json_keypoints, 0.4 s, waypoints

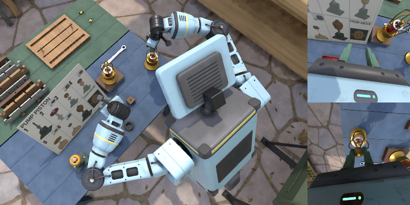R 582 -114 193, -1 1 -100, -40 92 1, 25. L 499 293 186, 62 6 -79, 10 -99 1, 42. Base. Camera 81 428 1407, 20 -26 -95, -66 -75 7
{"right": {"points": [582.5, -115.9, 312.6, 590.8, -134.9, 192.3, 572.7, -93.7, 193.0]}, "left": {"points": [425.2, 286.0, 280.4, 502.2, 261.8, 186.2, 495.8, 323.9, 185.8]}, "base": [0.0, 0.0, 0.000]}

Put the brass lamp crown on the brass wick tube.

{"right": {"points": [581.7, -115.7, 304.7, 588.3, -130.9, 184.5, 573.7, -97.7, 185.0]}, "left": {"points": [425.1, 285.8, 280.5, 502.1, 261.6, 186.4, 495.7, 323.8, 185.9]}}
